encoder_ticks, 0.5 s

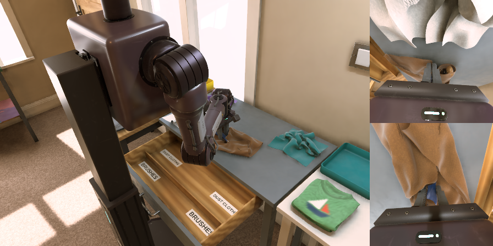R joints 7 -5 -33 81 -1 -89 -55, 427 12 820, 1 1 -100, -100 0 -1, 25. L joints 13 31 -29 84 -69 -24 6, 415 105 823, 1 -54 -84, 100 0 1, 2. Torso joints 848. Base. Camera -241 -683 1613, 45 67 -59, 78 -61 -10
2128,1995,1670,2968,2034,1040,1417,25,2196,2400,1716,3008,1258,1778,2113,2,848,0,0,2048

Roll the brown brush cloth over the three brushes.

2130,2002,1664,2970,2037,1042,1421,23,2196,2405,1718,3007,1254,1777,2113,3,848,0,0,2048
